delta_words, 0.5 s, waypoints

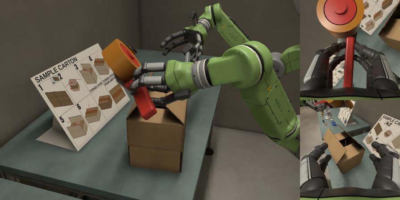R 98 343 1004, -62 38 -68, -74 0 67, 109, tips 18 -63 147, 18 62 147, -18 62 147, -18 -62 147. L -27 301 618, -83 39 40, 53 77 37, 15, tips 18 16 145, 18 -15 145, -18 -16 145, -18 15 145. Base. Camera 651, 0 47 88, 100 1 0

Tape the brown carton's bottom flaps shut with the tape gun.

R right 0 ccw 1 open 1i500500500m500500500r500500500 L left 13 up 55 near 23 tipnear 20 cw 15 tipleft 22 close 15t500472484i500540473m500541474r500463478
